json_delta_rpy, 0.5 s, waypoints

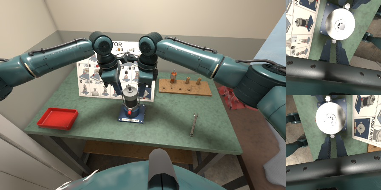R 509 57 1006, -2 15 -99, 99 11 0, 15. L 507 153 1006, 2 -15 -99, -99 -10 0, 15. Base. Head 6 46. Camera 109 8 1398, 69 7 -72, 11 -99 0

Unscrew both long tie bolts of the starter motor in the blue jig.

{"right": {"position": {"x": -4.3, "y": 0.4, "z": -0.1}, "rotation": {"roll": -0.1, "pitch": 0.1, "yaw": -22.8}, "grip": 0.07}, "left": {"position": {"x": 4.2, "y": -0.6, "z": 0.0}, "rotation": {"roll": -0.2, "pitch": 0.2, "yaw": -22.9}, "grip": 0.07}, "base": {"forward": -0.3, "left": -0.2, "turn_left": 0.0}, "head": {"pan": 0.0, "tilt": -0.2}}
